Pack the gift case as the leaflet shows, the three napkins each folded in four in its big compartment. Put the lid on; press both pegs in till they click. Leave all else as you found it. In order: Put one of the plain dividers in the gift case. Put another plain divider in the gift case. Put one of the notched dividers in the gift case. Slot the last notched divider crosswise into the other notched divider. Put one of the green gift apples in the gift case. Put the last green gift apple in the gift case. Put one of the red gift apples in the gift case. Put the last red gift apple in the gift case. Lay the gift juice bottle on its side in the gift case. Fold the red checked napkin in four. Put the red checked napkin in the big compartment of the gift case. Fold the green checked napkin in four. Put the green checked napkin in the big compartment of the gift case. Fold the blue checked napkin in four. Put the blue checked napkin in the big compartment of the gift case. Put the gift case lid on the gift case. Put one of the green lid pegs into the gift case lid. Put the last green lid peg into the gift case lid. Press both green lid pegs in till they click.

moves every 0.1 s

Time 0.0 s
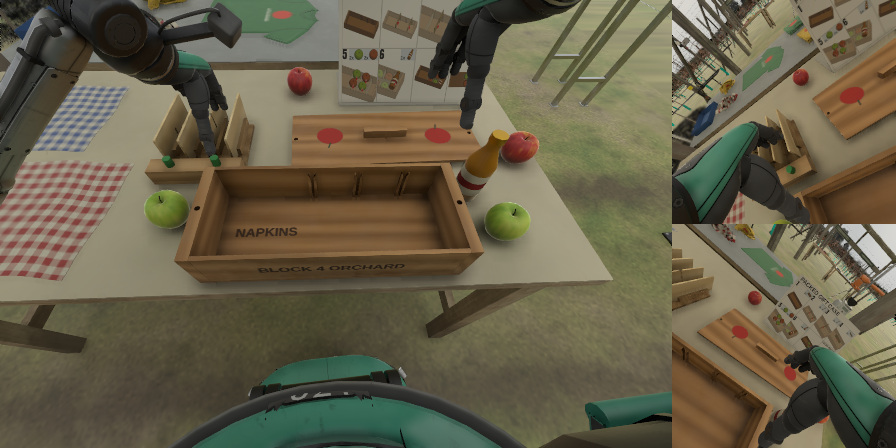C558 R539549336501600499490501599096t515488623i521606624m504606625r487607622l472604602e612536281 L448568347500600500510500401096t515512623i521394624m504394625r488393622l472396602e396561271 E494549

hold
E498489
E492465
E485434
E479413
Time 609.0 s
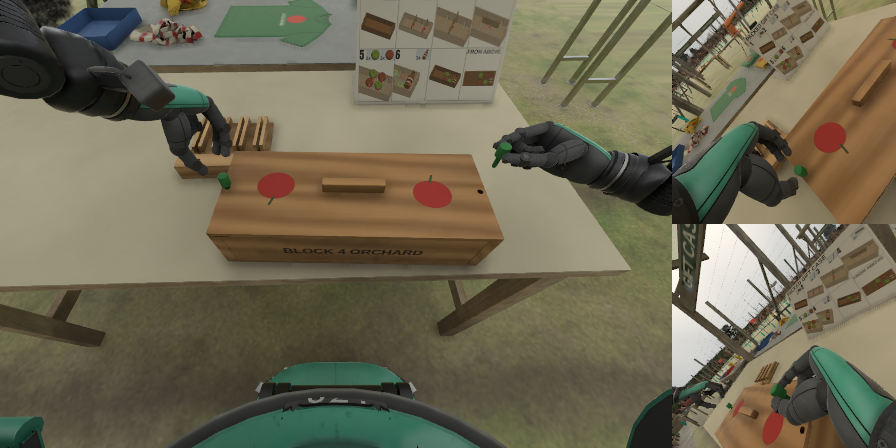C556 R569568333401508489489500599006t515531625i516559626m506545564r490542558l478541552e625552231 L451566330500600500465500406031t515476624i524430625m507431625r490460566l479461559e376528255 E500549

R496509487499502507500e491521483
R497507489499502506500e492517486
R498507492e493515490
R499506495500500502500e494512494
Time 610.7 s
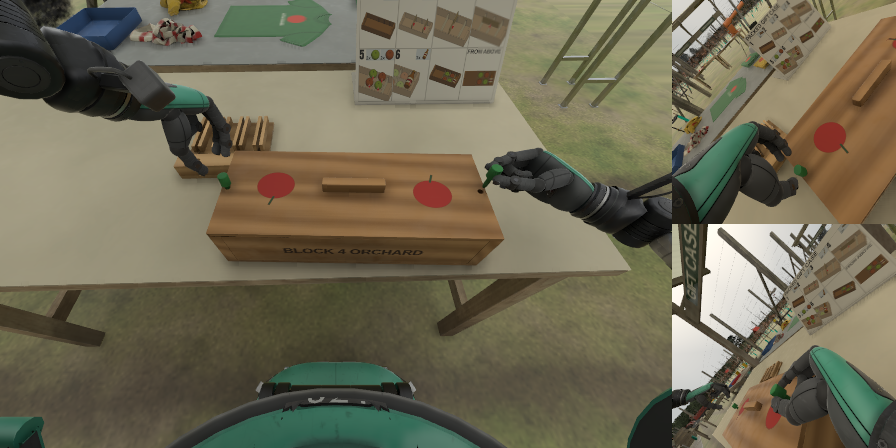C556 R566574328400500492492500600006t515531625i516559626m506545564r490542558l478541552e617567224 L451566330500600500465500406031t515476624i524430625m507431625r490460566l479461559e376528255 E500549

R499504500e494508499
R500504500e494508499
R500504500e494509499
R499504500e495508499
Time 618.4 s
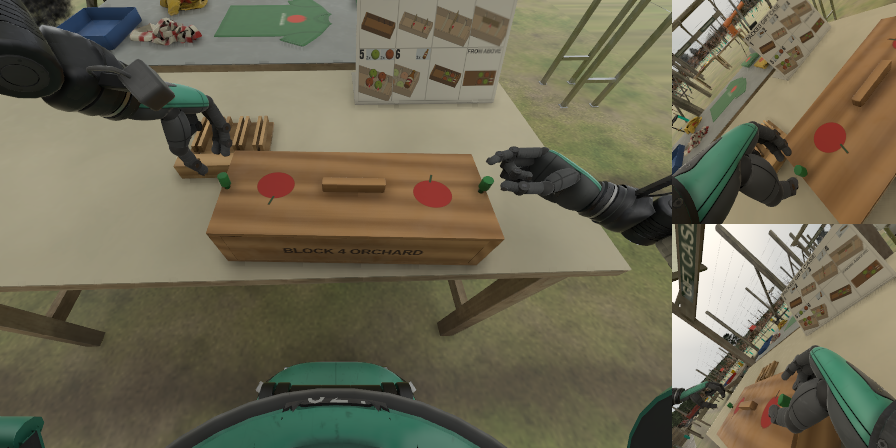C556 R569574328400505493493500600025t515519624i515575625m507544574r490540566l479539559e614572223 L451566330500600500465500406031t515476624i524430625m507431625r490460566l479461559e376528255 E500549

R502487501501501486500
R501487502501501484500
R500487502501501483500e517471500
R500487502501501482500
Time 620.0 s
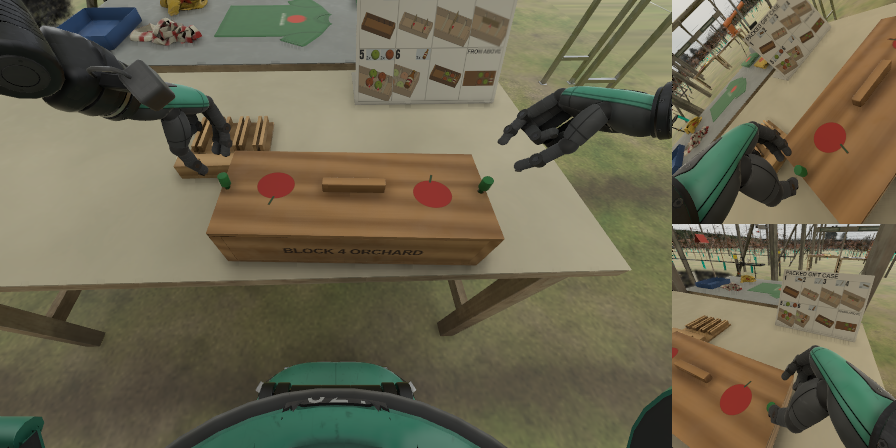C556 R568564329445584496492499600025t515519624i515575625m507544574r490540566l479539559e628540229 L451566330500600500465500406031t515476624i524430625m507431625r490460566l479461559e376528255 E500549

R495498498501498483500
R495499499502497482500
R494500499502496483500
R494501498502495483500
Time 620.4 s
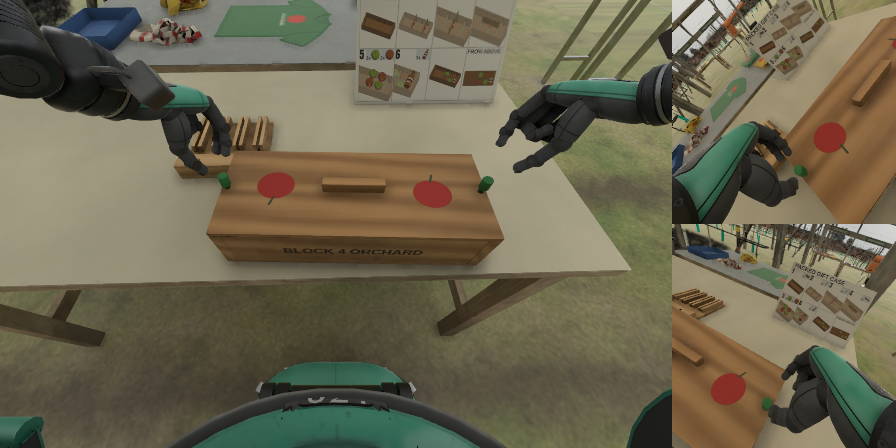C556 R567564328467594496487500599025t515519624i515575625m507544574r490540566l479539559e629533233 L451566330500600500465500406031t515476624i524430625m507431625r490460566l479461559e376528255 E500549

R494502498503495484500
R495503498503494484500
R495503498503494485500
R495502499503495486500
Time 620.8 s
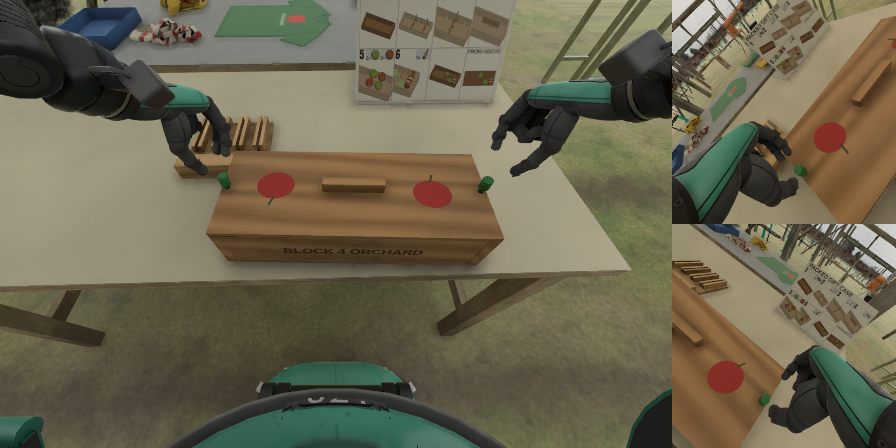C556 R566566328489599498479500598025t515519624i515575625m507544574r490540566l479539559e629527238 L451566330500600500465500406031t515476624i524430625m507431625r490460566l479461559e376528255 E500549

R496502499502496490500
R497501499501497493500
R499501499
hold
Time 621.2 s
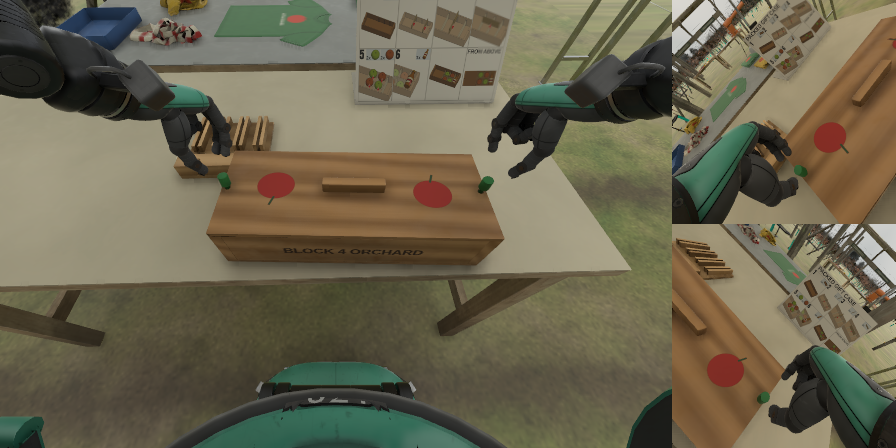C556 R565566327500600500475500597025t515519624i515575625m507544574r490540566l479539559e628523240 L452566330500600500465500406031t515476624i524430625m507431625r490460566l479461559e376528255 E500549

R501500500500500500500
hold
R500500500
Lt501500500i500498500
Lt521490499i501489501m500492502r500501503l500500501
Lt544471489i502460495m500475504r499500521l500501509
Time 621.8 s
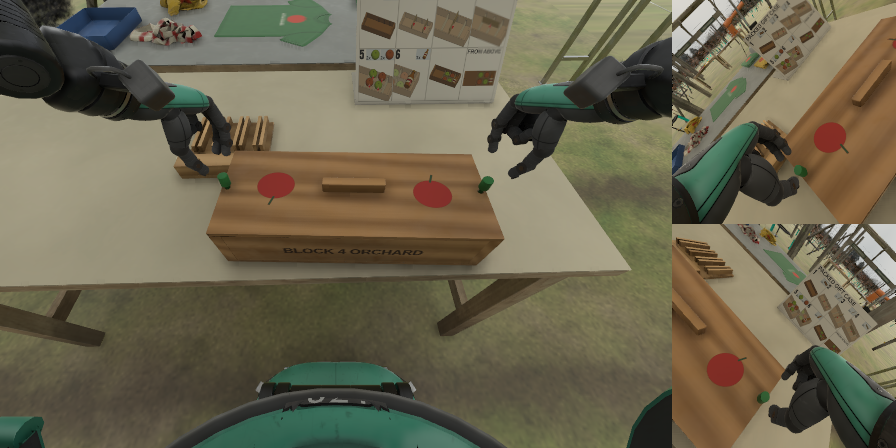C556 R565567327500600500475500597025t515519624i515575625m507544574r490540566l479539559e628523240 L451566330500600500465500406032t521474625i524426626m507429626r490460566l479461560e376528255 E500549

Lt548452473i502442482m499442495r495468550l495488534
Lt528442460i501450478m498432479r493415541l485449542
Lt500449460i500470480m498453479r493401506l480421516
Lt486467474i500486488r497432480l485433490
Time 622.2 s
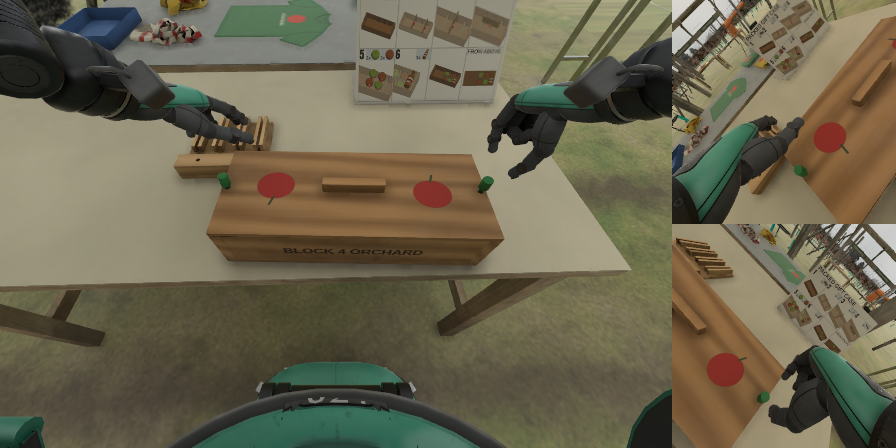C556 R565567327500600500475500597025t515519624i515575625m507544574r490540566l479539559e628523240 L451566330500600500465500406036t569412585i526364605m505357612r483383617l464412605e376528255 E500549

Lt490485488i500497498m499492492r500482490l495473487
Lt496500501i496512510m499508505l500492493
Lt497517511i491543526m499549519r502535517l502509507
Lt487532514i491573523m500592499r505579503l509548513
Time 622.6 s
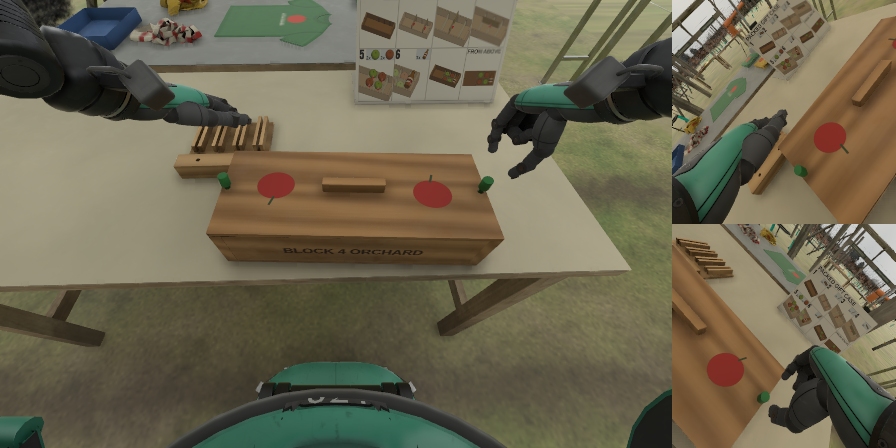C556 R565567327500600500475500597025t515519624i515575625m507544574r490540566l479539559e628523240 L451566330500600500465500406015t557403580i521376615m504369619r483372612l460383591e376528255 E500549

Lt475542506i497576510m502587459r506587469l516575489
Lt470539495i500548499r505557450l514561464
Lt479527494i501520496r502518463l514526460
Lt488514495i500506498m500502493l505505482
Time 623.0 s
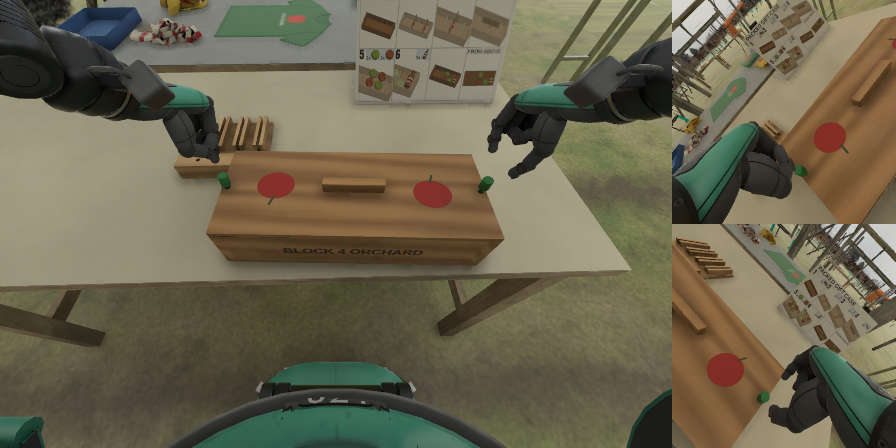C556 R565567327500600500475500597025t515519624i515575625m507544574r490540566l479539559e628523240 L451566330500600500465500406000t528450583i517449625m506456579r490460573l477461568e376528255 E500549

Lt494505498i500502500m500500495r500500494l501501494
Rt502500500i500502500 Lt497502499i500502500l500500496
Rt522510500i501512500m499500510r500500502l500500501 Lr500500497
Rt545531490i504539493m498517538r499503524l500499509 Lt499501499
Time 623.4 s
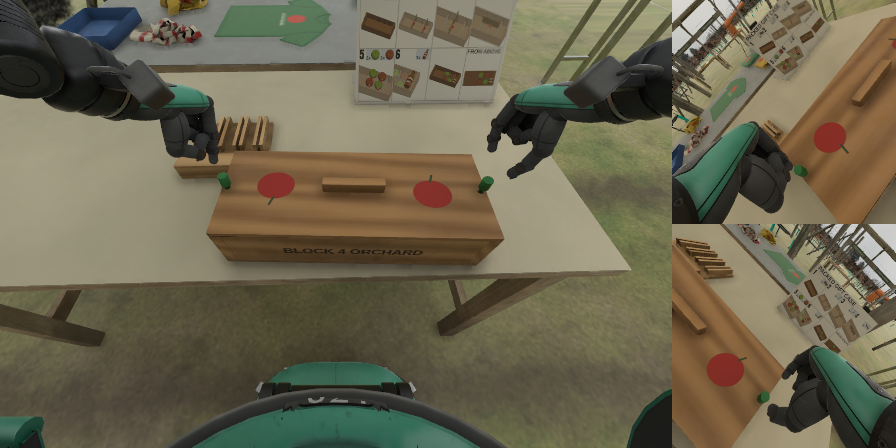C556 R565567327500600500475500597025t521521625i515579625m506543577r490540566l479539559e628523240 L451566330500600500465500406000t521455581i517452624m506456574r490460567l478462560e376528255 E500549

Rt549551473i506552483m497564549r496536552l495512534
Rt527562459i509549475m499598521r493589538l485551542
Rt499555459i508525484m500588486r494594507l480578516
Rt485534475i505510492r497564479l486567490
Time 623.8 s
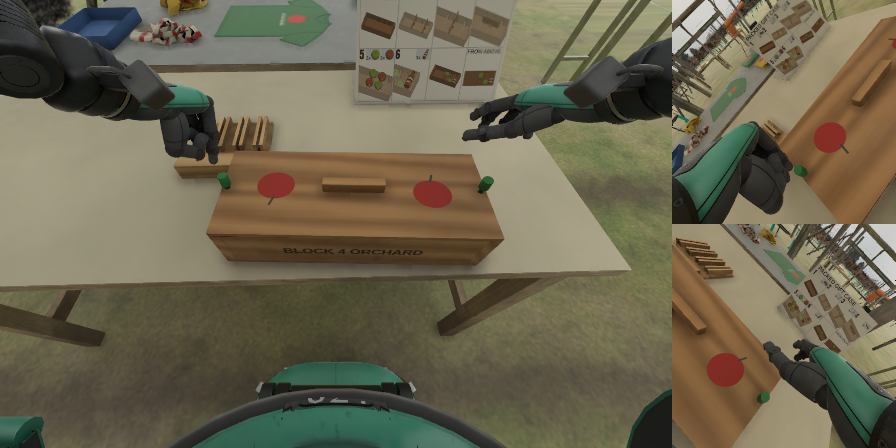C556 R565567327500600500475500597034t571588584i524637603m504637615r483620616l464587605e628523240 L451566330500600500465500406000t521456580i517452624m506456574r490460566l478462560e376528255 E500549

Rt488515489i502504495m500510493r500515491l494528487
Rt496499503i496489510m500488509r500499501l499507494
Rt496484511i491458525m499441521r501470515l501491507
Rt488470513i491426525m501406493r504423505l509453513
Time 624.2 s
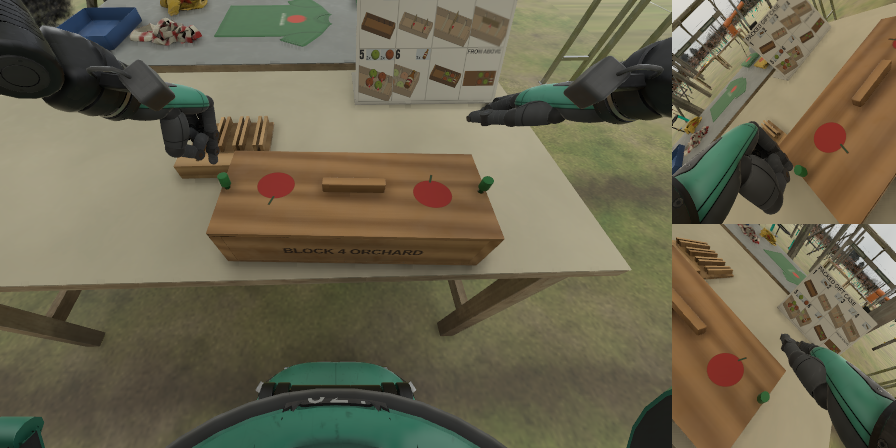C556 R565567327500600500475500597014t557597581i521624615m504627620r483629611l459616592e628523240 L451566330500600500465500406000t521456580i517452624m506456574r490460566l478462560e376528255 E500549

Rt476459506i497425510m502417458r507411466l517425489
Rt471460496r506441448l515439464
Rt478472493l514474459
Rt489486496i500495499m501498493
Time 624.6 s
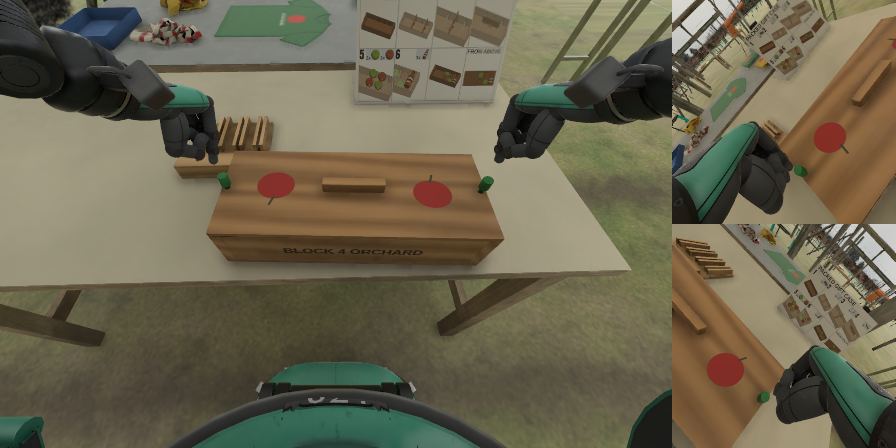C556 R565567327500600500475500597000t527550584i518551625m506544579r490540571l477539567e628523240 L451566330500600500465500406000t521456580i517452624m506456574r490460566l478462560e376528255 E500549

Rt496496498i500498500m501499495r500500496l501500493
Rt497497498i500497499r500500498l500500498
R500500500501498500500t498498499i500498499m500500498 L500500500501501499500
R500500499501496501500t498498499 L500500500501502499500
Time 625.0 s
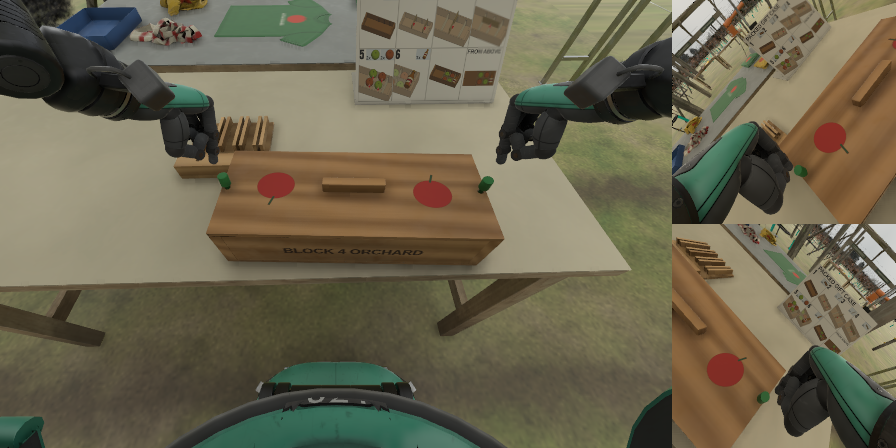C556 R565567327500600500474500597000t522545581i518547624m507543574r490540567l478539560e628524240 L452566330500600501464501407000t521456580i517452624m506456574r490460566l478462560e376528255 E500549

R501501499502493503500i499500500 L499501499502504498500
R502502499503490504500i500498500 L499501499503506497500
R502503499504486505500 L499502499504509495500
R502502499504484505500i500501500 L499503499504510494500
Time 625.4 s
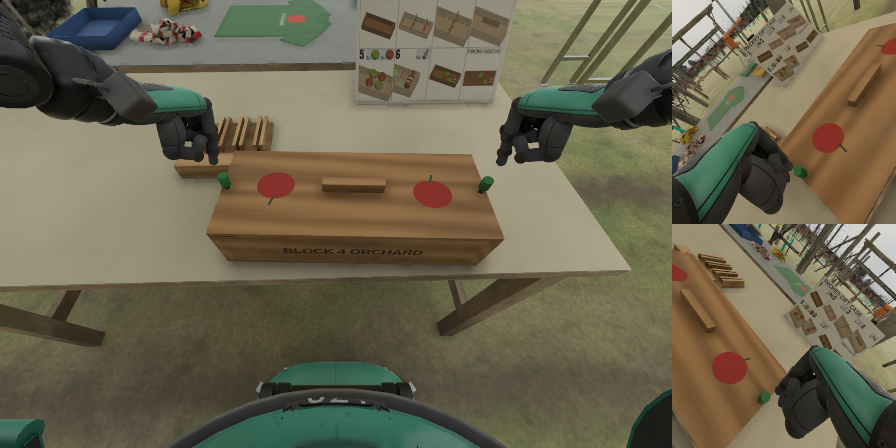C556 R565567327495600504462495592000t521544580i518546624m506543574r490540566l478539560e629530236 L451567330504600504457506410000t521456580i517452624m506456574r490460566l478462560e375528251 E500549

R502502500504484506500i500502501 L498504499504511494500
R502503500505484506500i500502501 L498504499504511494500
R502504500505484506500e500508492 L498504499505512493500
R502503500505484506500 L498504499505512493500
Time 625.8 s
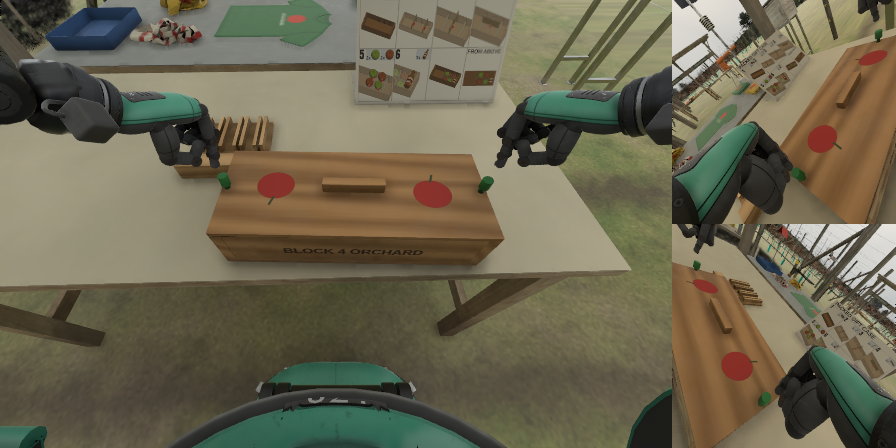C556 R566568327485599508443485581000t521544580i518547624m506543574r490540566l478539560e629535232 L451568330514599509444515418000t521456580i517452624m506456574r490460566l478462560e373529245 E500549

R502503500504484505500 L498504499505511494500
R501502500505483505500 L498503499505511494500
R501503500505483506500 L499503499505511494500
R502503500505484506500 L498504500504510494500
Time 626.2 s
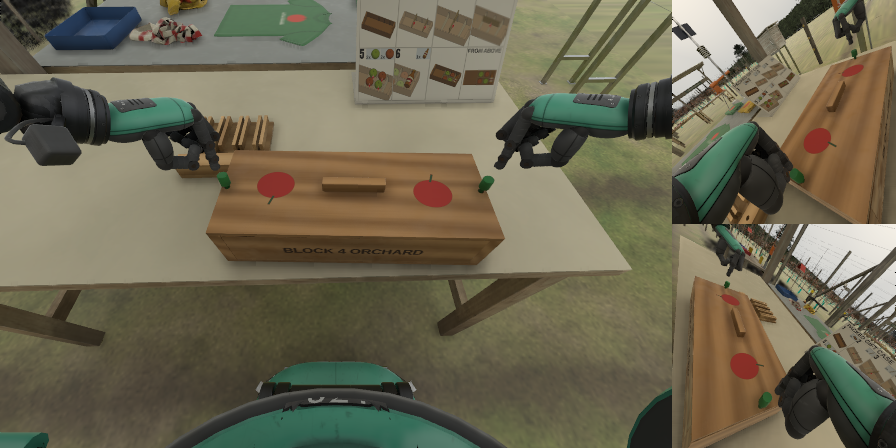C556 R566569327475597509428475565000t521544580i518547624m506543574r490540566l478539560e629535232 L451569330524596513434525429000t521456580i517452624m506456574r490460566l478462560e372528240 E500549

R502502501504486505500 L499503500504509495500
R502502501503489504500 L499502500503507496500
R501502500502492503500 L499501500502505497500
R501501500502495502500
